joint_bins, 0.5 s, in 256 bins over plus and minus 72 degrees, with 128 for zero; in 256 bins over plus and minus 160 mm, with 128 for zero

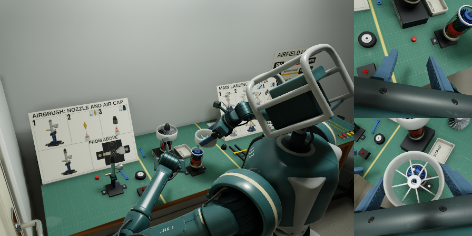R joints 62 53 -55 140 -125 86 53, 418 -137 200, 59 26 -76, 40 -92 0, 95. L joints 50 45 -59 126 -129 64 23, 441 54 125, 45 -54 -71, -76 -65 0, 52. Torso joints 384. Base. Camera -145 720 885, 56 -65 -51, -73 -68 7

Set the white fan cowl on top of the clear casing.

131 125 124 122 127 126 127 206 128 128 128 128 128 128 128 121 128 128 128 128
